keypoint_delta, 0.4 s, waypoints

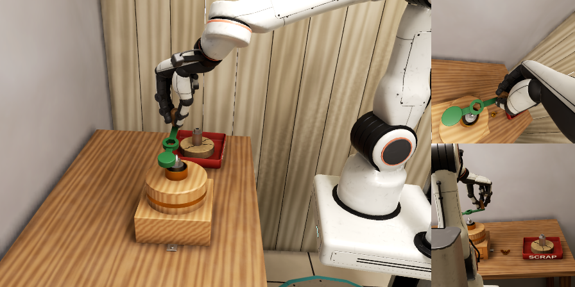R -89 371 833, -6 99 9, -67 -11 73, 9, tips 22 48 176, 33 74 177, 9 83 177, -14 61 79, -31 60 72. Base. Camera 641, 2 47 88, 100 -4 0

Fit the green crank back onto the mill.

R508502497498500506510502493t504538484i496488495m498481491r500500500l501500500 B500500500
